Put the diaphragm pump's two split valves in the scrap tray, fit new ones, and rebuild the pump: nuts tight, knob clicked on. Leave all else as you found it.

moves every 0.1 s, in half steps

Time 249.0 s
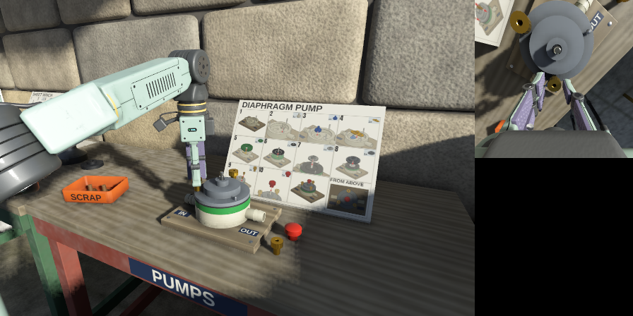C518 R475561400500600500523500403033e432523324

R500500500500372500500
R500500500500382500500
R500500500500424500500e514528502
R500502500499468498500
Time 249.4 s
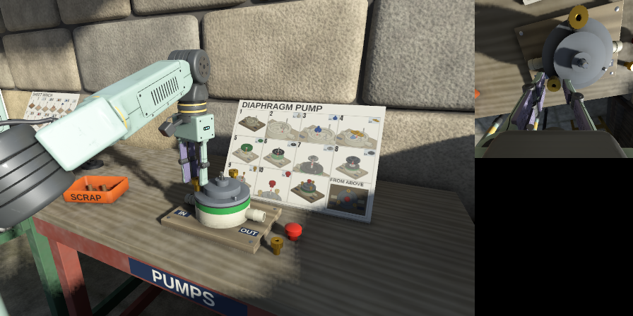C518 R475561400500600500579500438033e434529324

hold
R500500500500500500500
R500500500500502500484
R500500500500504500500
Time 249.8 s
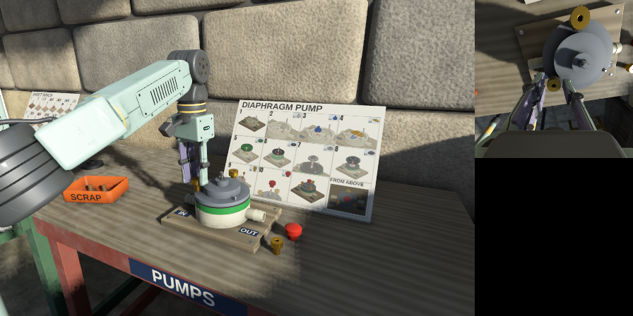C518 R475561400501600500579500439032e434528324

R500500500500508500500
R500500500500510500500
R500500500500518500500
R500500500500556500500
